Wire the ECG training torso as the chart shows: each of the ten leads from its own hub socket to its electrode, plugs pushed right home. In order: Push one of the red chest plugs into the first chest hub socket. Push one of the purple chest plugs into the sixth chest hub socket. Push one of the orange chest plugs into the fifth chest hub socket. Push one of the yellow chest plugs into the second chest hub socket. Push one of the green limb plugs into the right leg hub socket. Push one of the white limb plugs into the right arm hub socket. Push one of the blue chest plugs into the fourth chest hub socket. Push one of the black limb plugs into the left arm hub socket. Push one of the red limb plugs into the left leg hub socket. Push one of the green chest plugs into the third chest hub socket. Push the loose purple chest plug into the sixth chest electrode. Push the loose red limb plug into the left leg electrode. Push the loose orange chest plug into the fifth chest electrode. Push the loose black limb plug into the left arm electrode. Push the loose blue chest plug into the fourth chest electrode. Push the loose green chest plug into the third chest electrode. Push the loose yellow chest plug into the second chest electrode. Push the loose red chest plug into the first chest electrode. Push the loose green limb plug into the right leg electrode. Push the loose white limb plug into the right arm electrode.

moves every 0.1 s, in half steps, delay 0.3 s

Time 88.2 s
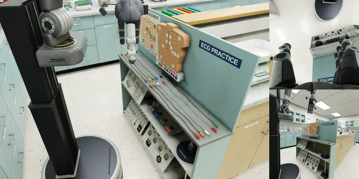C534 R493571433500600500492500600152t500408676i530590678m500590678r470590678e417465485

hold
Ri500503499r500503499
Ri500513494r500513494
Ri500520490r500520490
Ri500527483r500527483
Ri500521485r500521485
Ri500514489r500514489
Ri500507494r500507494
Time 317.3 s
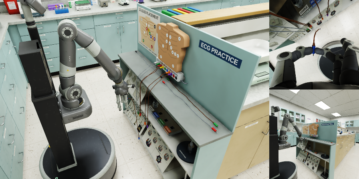C534 R476724559521595524482528406004t500484658i530594676m500511660r470594676e402579528

R500460500e500460500
R500462500e502460499
R500464500e503460501
R500460500e497460499
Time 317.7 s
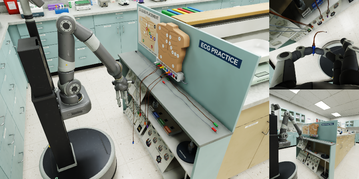C534 R476714559521595524482528406004t500484658i530594676m500511660r470594676e402570528

R500458500e497460499
R500460500e501460502
R500460500e501460502
R500460500e499460498
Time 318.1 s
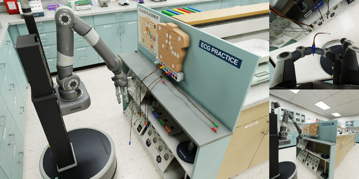C534 R476705559521595524482528406004t500484658i530594676m500511660r470594676e402561528

R500462500e500460500
R500462500e500460500
R500462500e500460500
R499458498e499460498
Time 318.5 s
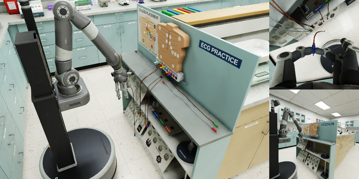C534 R476697559521595524482528406004t500484658i530594676m500511660r470594676e403553528

R500458500e500458500
R500458500e501458502
R500458500e500458500
R500458500e500458500
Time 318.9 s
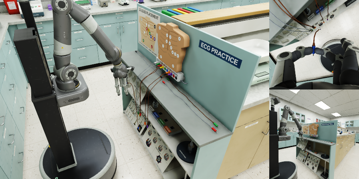C534 R476688559521595524482528406004t500484658i530594676m500511660r470594676e403543528

R500462500e504460503
R500470500e509462509
R500478500e509470509
R500486500e504482503
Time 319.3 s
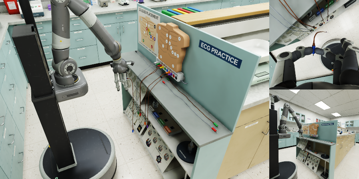C534 R476679559521595524482528406004t500484658i530594676m500511660r470594676e403534528

Re500494500
hold
R500498500
hold
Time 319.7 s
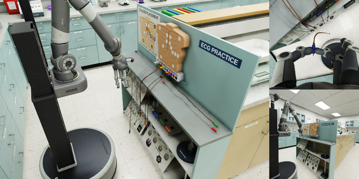C534 R476675559521595524482528406004t500484658i530594676m500511660r470594676e404530530

hold
hold
hold
hold
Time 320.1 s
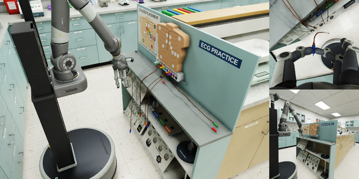C534 R476675559521595524482528406004t500484658i530594676m500511660r470594676e404530529

hold
hold
hold
hold
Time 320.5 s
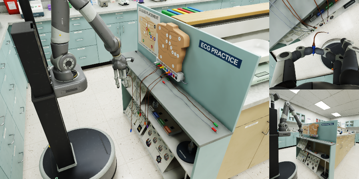C534 R476675559521595524482528406004t500484658i530594676m500511660r470594676e404530529

hold
hold
hold
hold
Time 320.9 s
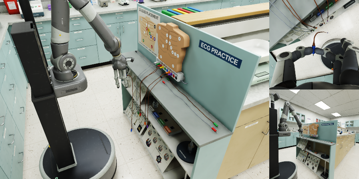C534 R476675559521595524482528406004t500484658i530594676m500511660r470594676e404530529

hold
hold
hold
hold
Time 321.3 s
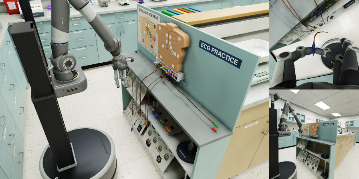C534 R476675559521595524482528406004t500484658i530594676m500511660r470594676e404530529

hold
hold
hold
hold
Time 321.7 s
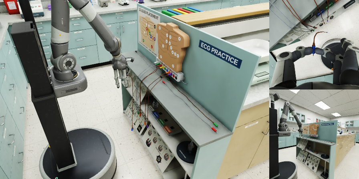C534 R476675559521595524482528406004t500484658i530594676m500511660r470594676e404530529

hold
hold
hold
hold
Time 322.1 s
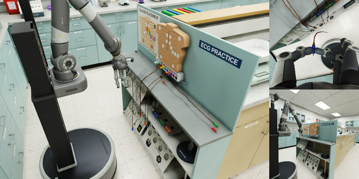C534 R476675559521595524482528406004t500484658i530594676m500511660r470594676e404530529

hold
hold
hold
hold
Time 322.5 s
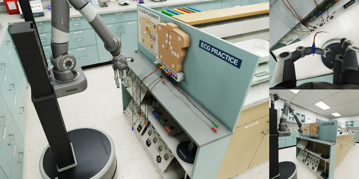C534 R476675559521595524482528406004t500484658i530594676m500511660r470594676e404530529

hold
hold
hold
hold
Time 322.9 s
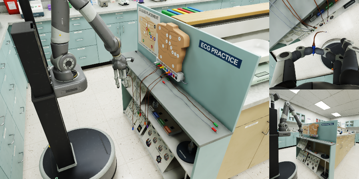C534 R476675559521595524482528406004t500484658i530594676m500511660r470594676e404530529

hold
hold
hold
hold
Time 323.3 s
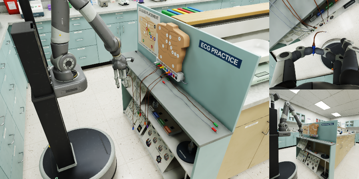C534 R476675559521595524482528406004t500484658i530594676m500511660r470594676e404530529

hold
hold
hold
hold
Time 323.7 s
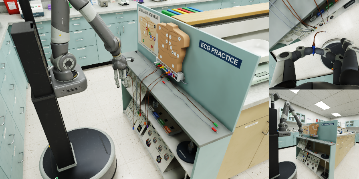C534 R476675559521595524482528406004t500484658i530594676m500511660r470594676e404530529

hold
hold
hold
hold
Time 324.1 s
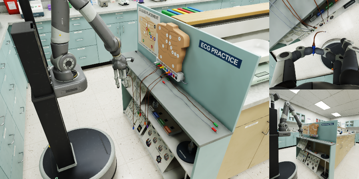C534 R476675559521595524482528406004t500484658i530594676m500511660r470594676e404530529

hold
hold
R515488499503494505500
R532476497505486513500
R545462490506480520500t500505497m500492495r500501500
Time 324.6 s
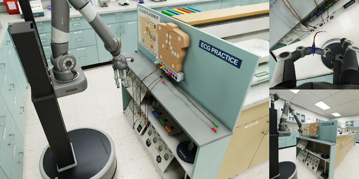C534 R476675559521595524482528406004t500484658i530594676m500511660r470594676e404530529

R550450483507474521500t500504497m500493496
R541438471505470518500t500505497m500492495
R534430462503466514500t500506497m500490495
R525426457504466512500t500507496m500489493
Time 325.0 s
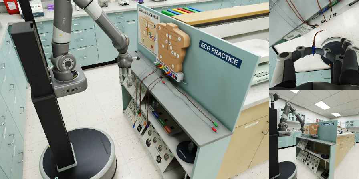C534 R484667557505595530492530405004t500484658i530594676m500511660r470595676e411531532

R519428454504466507500m500488493
R513428452502466504500t500508495m500487492
R510426450501468502500
R508428451500468500500
